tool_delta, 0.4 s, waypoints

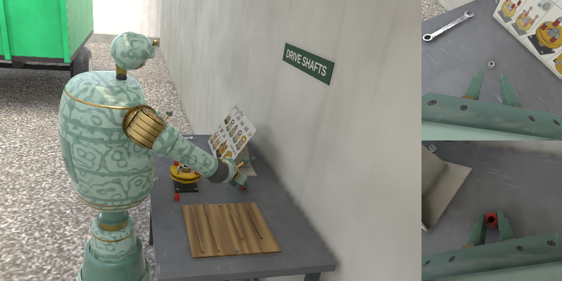R 243 867 1469, 49 71 51, 72 0 -70, 23. L -120 777 1739, 47 71 52, 74 0 -67, 33. Base. Camera 890, 4 40 91, 100 -10 0

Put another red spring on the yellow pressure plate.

R530486458505499495496 L500500500 B500500500
